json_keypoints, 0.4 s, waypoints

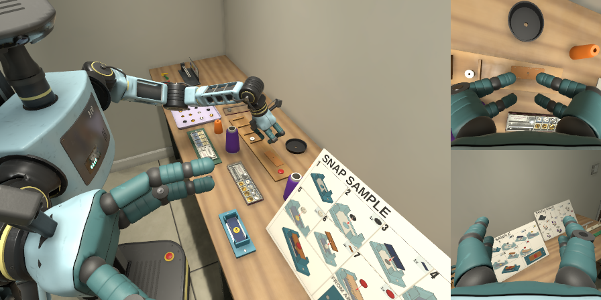R 408 -393 491, 100 -3 -7, -4 -97 -22, 112, tips 19 -66 131, 19 66 131, -19 66 131, -19 -66 131. L 619 219 91, 35 1 -94, 47 -87 17, 25, tips 19 21 109, 19 -21 109, -19 -21 110, -19 21 109. Base. Camera 433 -515 703, 2 75 -66, 100 -6 -4
{"right": {"points": [288.2, -389.7, 500.1, 410.7, -329.0, 506.2, 404.9, -457.2, 476.7], "thumb": [18.6, -65.9, 131.2], "index": [18.6, 65.7, 131.2], "middle": [-18.6, 65.7, 131.2], "ring": [-18.6, -65.7, 131.2]}, "left": {"points": [577.1, 218.8, 203.5, 629.4, 199.8, 94.8, 608.2, 239.0, 87.2], "thumb": [18.6, 20.6, 109.5], "index": [18.6, -20.7, 109.4], "middle": [-18.6, -20.8, 109.7], "ring": [-18.6, 21.0, 109.2]}, "base": [0.0, 0.0, 0.000]}

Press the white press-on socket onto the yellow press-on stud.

{"right": {"points": [288.2, -389.7, 499.9, 410.7, -329.1, 506.1, 404.9, -457.3, 476.7]}, "left": {"points": [587.8, 272.3, 195.5, 636.5, 276.1, 83.6, 600.6, 303.0, 78.0], "thumb": [18.6, 20.7, 109.4], "index": [18.6, -20.8, 109.4], "middle": [-18.6, -20.9, 109.6], "ring": [-18.6, 20.7, 109.4]}, "base": [-0.1, 0.1, 0.000]}
